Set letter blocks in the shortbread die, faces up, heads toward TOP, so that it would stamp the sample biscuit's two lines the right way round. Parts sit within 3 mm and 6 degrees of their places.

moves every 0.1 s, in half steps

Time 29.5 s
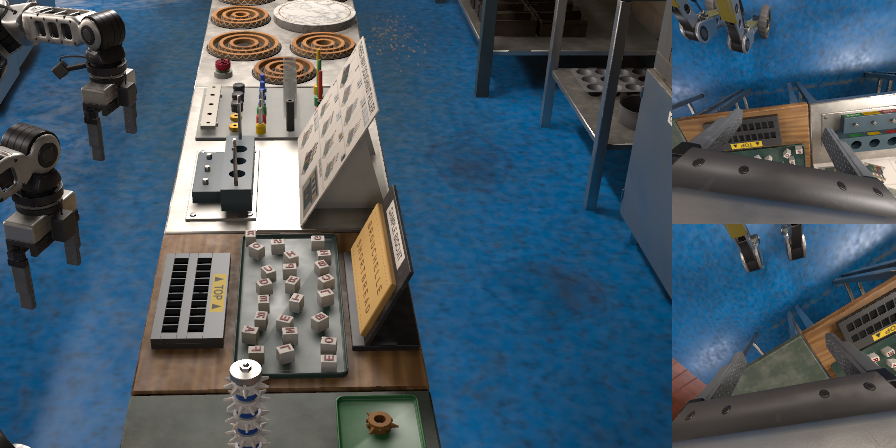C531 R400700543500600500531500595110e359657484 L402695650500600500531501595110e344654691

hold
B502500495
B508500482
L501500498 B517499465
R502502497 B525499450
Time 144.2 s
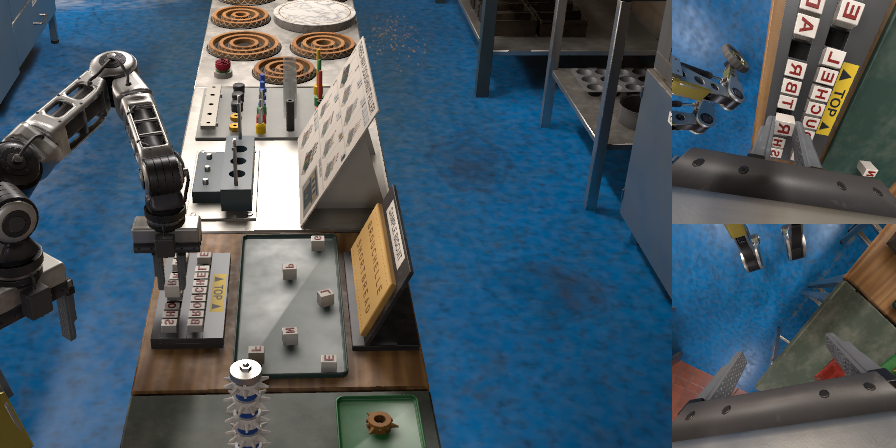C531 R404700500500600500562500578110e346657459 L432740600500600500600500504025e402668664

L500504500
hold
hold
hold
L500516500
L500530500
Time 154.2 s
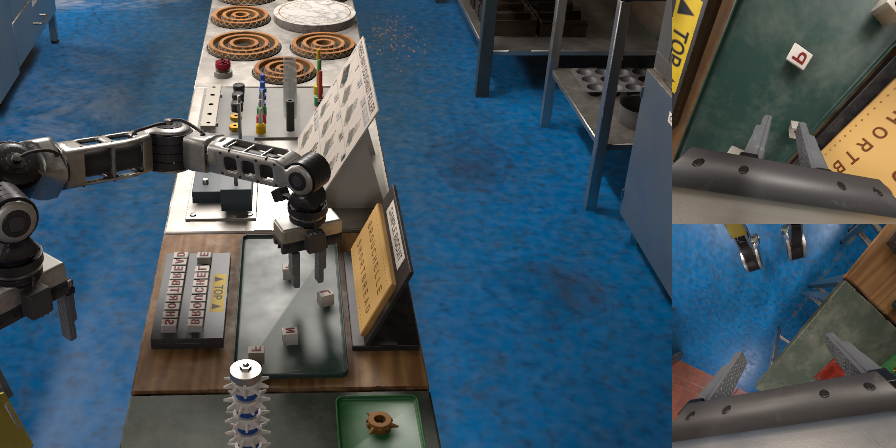C531 R404700500500600500562500578110e345657459 L493744610499600499591501541035e429695643

L545504492502492497500
L524504497
L510504500501500498500
L502504501
hold
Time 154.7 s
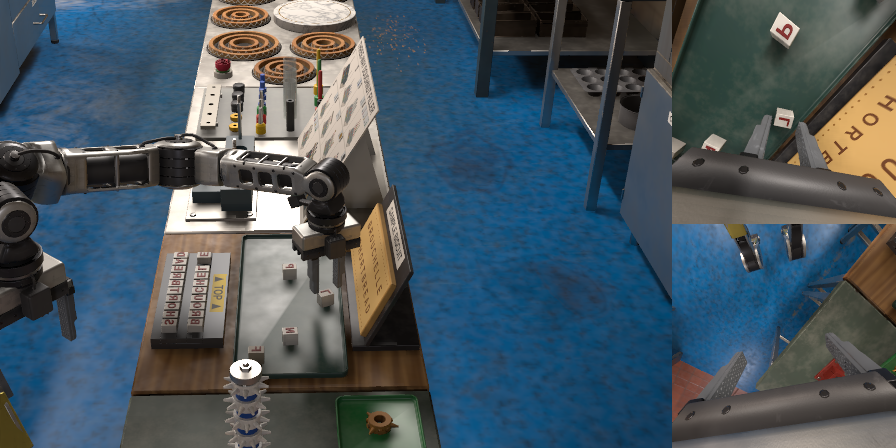C531 R404700500500600500562500578110e346657459 L499745609500600500590500544035e433697636

hold
hold
L500514500
L500526500
L500524500
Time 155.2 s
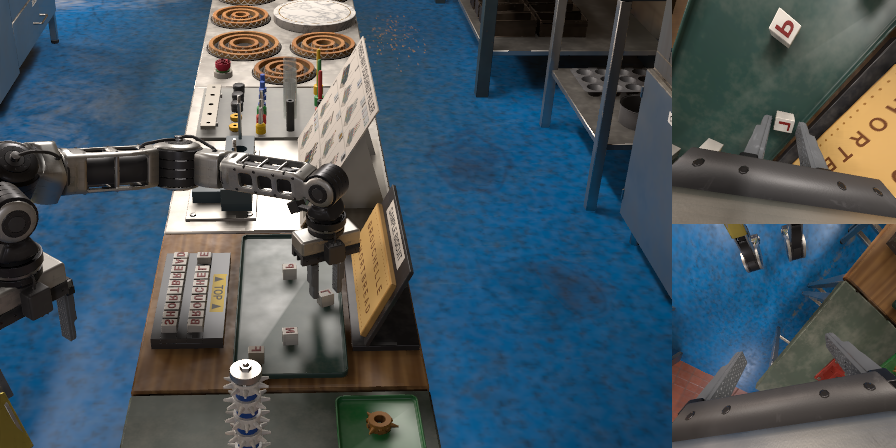C531 R404700500500600500562500578110e346657459 L499749609500600500590500544035e433698636

L500514500500500500465
L500506500
hold
hold
L500498500e502492501
L500474500
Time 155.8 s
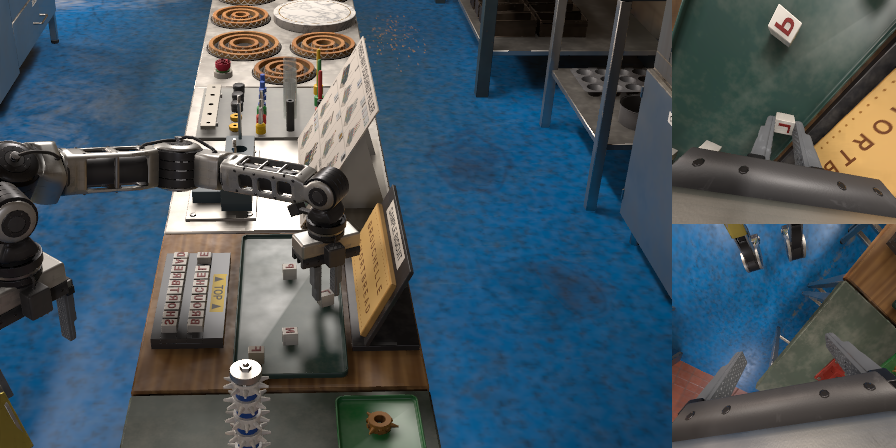C531 R404700500500600500562500578110e346657459 L499749609500600500590500544025e433698636

L499448502500498500500
L492446504500490500500
L483458507500476500500
L465478512498452499500
L449492518498430499500
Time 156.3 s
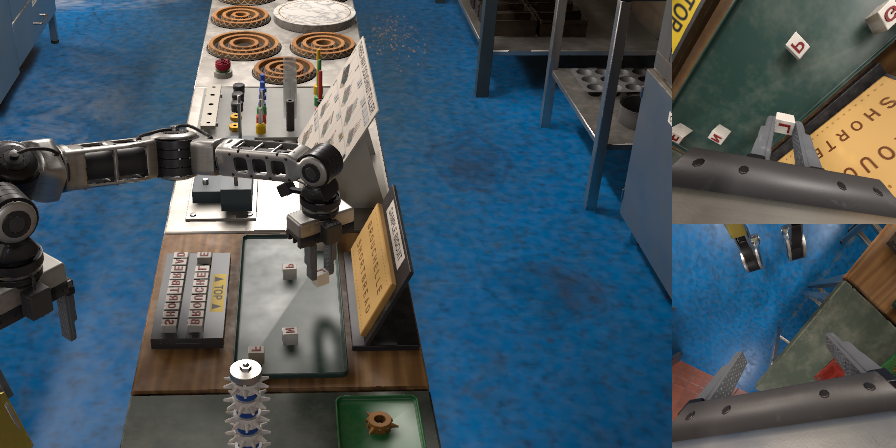C531 R404700500500600500562500578110e346657459 L495739611500600500580500560025e430694641

L434500525500412500500
L427500527499400502500
L423500527497394501500
L422500528497394501500
L422502528499394502500e435434545
